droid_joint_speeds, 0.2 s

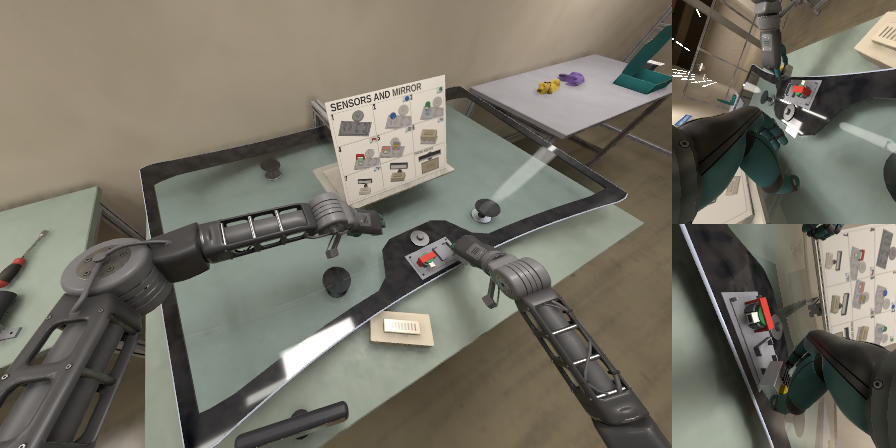R joints 15 49 -19 105 33 -52 -29, 607 -371 962, 44 -44 -78, 71 71 0, 25, tips 15 19 124, 15 73 125, 6 45 63, -10 43 56. L joints 82 22 -92 84 -110 41 161, 623 -45 1018, 42 7 -90, -18 98 -1, 51, tips 15 -14 124, 21 -79 125, 4 -80 126, -13 -80 122. Torso joints 414. Base. Camera 234 6 1570, 60 5 -80, 8 -100 0

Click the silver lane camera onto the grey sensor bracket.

[0.41, -0.69, -0.26, -0.20, -1.03, -0.61, 0.67, 0.90, 0.000, 0.000, 0.000, 0.000, 0.000, 0.000, 0.000, 0.000, 0.000, 0.000, 0.000, 0.000, 0.00, 0.00, 0.00, 0.01, 0.00, 0.00, 0.01, 0.48, 0.000, 0.000, 0.000, 0.000, 0.000, 0.000, 0.000, 0.000, 0.000, 0.000, 0.000, 0.000, 0.000, 0.000, 0.000, 0.00]
